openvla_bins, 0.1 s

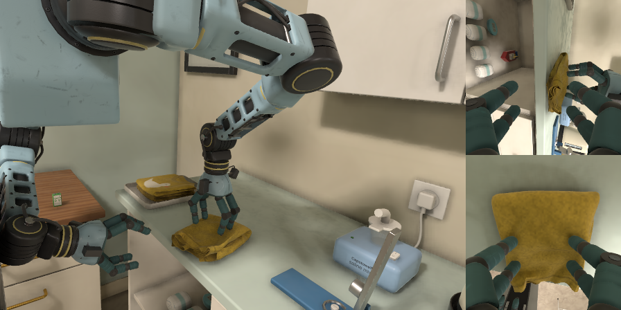R -51 169 763, -8 97 25, 82 21 -54, 63, tips 19 -40 131, 19 40 131, -19 40 131, -19 -40 131. L -221 202 683, 70 24 67, 34 -94 -2, 64, tips 19 40 131, 19 -40 131, -19 -40 131, -19 40 131. Base. Camera 1288, 8 -97 -25

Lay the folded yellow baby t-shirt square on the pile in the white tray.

129 131 129 128 128 128 146 128 128 128 128 128 128 128 128 128 128 128 128 128 128 128 128 128 128 147 128 128 128 128 128 128 128 128 128 128 128 128 128 128 128
